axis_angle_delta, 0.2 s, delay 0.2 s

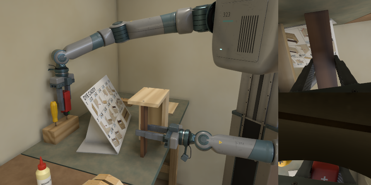R 687 -544 141, 0 0 -100, -74 -67 0, 42. L 439 -173 120, 67 -74 1, 74 67 0, 50. Base. Camera 823 537 538, -45 -84 -30, -89 47 0

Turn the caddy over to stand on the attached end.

right position: 0.0 0.0 -0.1; rotation: 0.77 0.63 0.13 0.1; gripper: 5.9
left position: 0.0 -0.1 0.0; rotation: 0.58 0.78 -0.24 0.3; gripper: 3.9
base: 0.0 0.0 0.0
